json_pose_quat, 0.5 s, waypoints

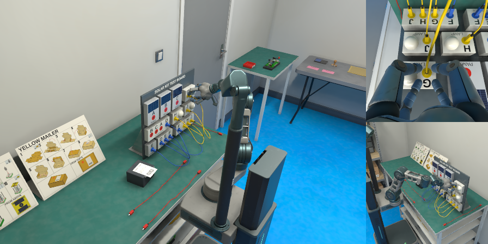R 525 -432 303, 83 3 -56, 37 72 59, 40, tips 0 -29 157, 28 0 158, 0 30 158, -30 0 158. Base. Camera -444 1044 1214, 49 -69 -53, -80 -60 4
{"arm": {"position": [0.525, -0.432, 0.303], "rotation": [0.431, 0.325, 0.821, 0.186], "gripper": 0.040, "thumb": [0.000, -0.029, 0.157], "index": [0.028, 0.000, 0.158], "middle": [0.000, 0.030, 0.158], "ring": [-0.030, 0.000, 0.158]}, "base": [0.000, 0.000, 0.000]}

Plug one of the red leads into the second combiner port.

{"arm": {"position": [0.456, -0.458, 0.336], "rotation": [0.404, 0.472, 0.777, 0.099], "thumb": [0.000, -0.028, 0.157]}}
